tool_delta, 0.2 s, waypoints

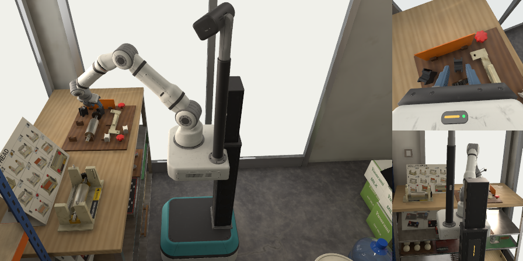R -580 1002 1504, 15 82 55, 97 -2 -24, 39. Base. Camera 1099, 0 62 78, 100 -1 0

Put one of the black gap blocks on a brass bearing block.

R501498512499501503500 B500500500
